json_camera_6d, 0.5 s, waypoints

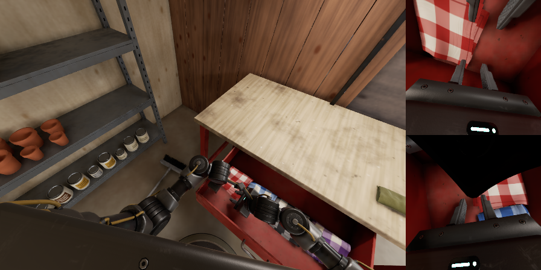R 152 292 728, -33 15 93, 63 -70 34, 34. L 81 244 765, 9 49 87, -63 70 -34, 34. Base. Camera 1458, 0 -64 -77
{"right": {"position": [0.152, 0.292, 0.728], "rotation": [-0.706, -0.694, -0.137, 0.626, -0.704, 0.335], "gripper": 0.034}, "left": {"position": [0.081, 0.244, 0.765], "rotation": [0.775, 0.513, -0.368, -0.625, 0.705, -0.335], "gripper": 0.034}, "base": [0.000, 0.000, 0.000]}

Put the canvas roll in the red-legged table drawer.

{"right": {"position": [0.153, 0.283, 0.717], "rotation": [-0.711, -0.690, -0.132, 0.624, -0.707, 0.332], "gripper": 0.037}, "left": {"position": [0.081, 0.235, 0.754], "rotation": [0.776, 0.516, -0.363, -0.625, 0.707, -0.331], "gripper": 0.034}, "base": [0.000, 0.000, 0.001]}
